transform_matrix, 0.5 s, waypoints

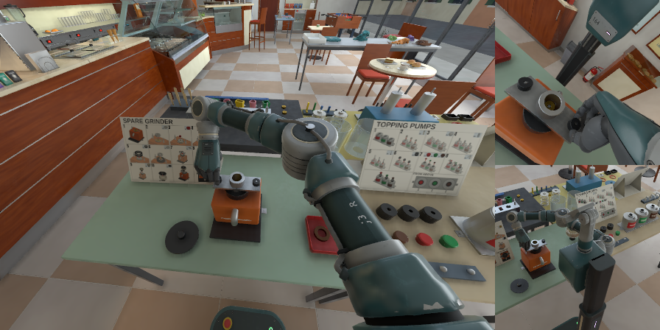R 480 146 199, 0 -1 -100, -99 -12 0, 8, tips 13 30 123, 17 64 125, 6 44 69, -10 40 61, -21 40 55. Base. Head 6 46. Camera 134 8 636, 69 7 -72, 10 -99 0
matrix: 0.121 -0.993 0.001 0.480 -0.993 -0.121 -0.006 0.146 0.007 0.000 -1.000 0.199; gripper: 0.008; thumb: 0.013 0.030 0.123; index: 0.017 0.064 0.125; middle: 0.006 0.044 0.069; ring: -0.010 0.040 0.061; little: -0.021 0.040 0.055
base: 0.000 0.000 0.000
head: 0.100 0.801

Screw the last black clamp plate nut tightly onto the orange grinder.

matrix: -0.847 -0.531 0.000 0.481 -0.531 0.847 -0.001 0.145 0.001 -0.001 -1.000 0.200; gripper: 0.000; thumb: 0.020 0.060 0.111; index: 0.021 0.032 0.111; middle: 0.006 0.044 0.063; ring: -0.010 0.041 0.057; little: -0.021 0.041 0.051
